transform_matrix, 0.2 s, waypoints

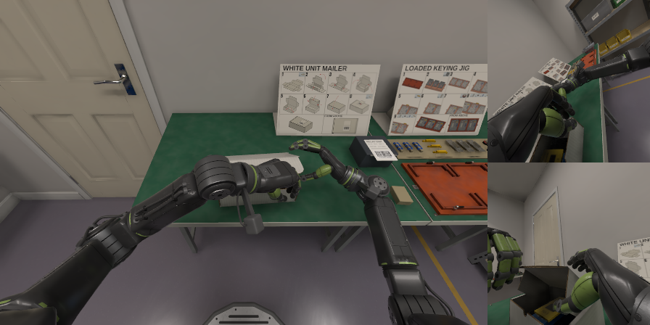R 502 -158 152, 10 95 -31, 68 16 72, 77, tips 15 0 125, 21 93 126, 4 93 125, -13 93 122, -27 93 108. L 375 -111 170, 15 -34 -93, -39 84 -37, 6, tips 15 -36 125, 21 -57 126, 4 -58 125, -12 -58 121, -26 -59 109. Base. Head 0 47. Camera 101 -1 584, 68 0 -73, 0 -100 0
right matrix: -0.728 0.679 0.097 0.502 0.279 0.164 0.946 -0.158 0.627 0.716 -0.309 0.152; gripper: 0.077; thumb: 0.015 0.000 0.125; index: 0.021 0.093 0.126; middle: 0.004 0.093 0.125; ring: -0.013 0.093 0.122; little: -0.027 0.093 0.108
left matrix: -0.909 -0.387 0.154 0.375 -0.416 0.844 -0.339 -0.111 0.002 -0.372 -0.928 0.170; gripper: 0.006; thumb: 0.015 -0.036 0.125; index: 0.021 -0.057 0.126; middle: 0.004 -0.058 0.125; ring: -0.012 -0.058 0.121; little: -0.026 -0.059 0.109
base: 0.000 0.000 0.000
head: -0.001 0.819

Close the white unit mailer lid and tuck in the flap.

right matrix: -0.727 0.679 0.097 0.503 0.279 0.164 0.946 -0.158 0.627 0.715 -0.309 0.152; gripper: 0.078; thumb: 0.015 0.001 0.125; little: -0.027 0.095 0.107
left matrix: -0.909 -0.388 0.151 0.385 -0.416 0.844 -0.338 -0.110 0.003 -0.370 -0.929 0.183; gripper: 0.007; ring: -0.012 -0.058 0.122; little: -0.028 -0.060 0.109
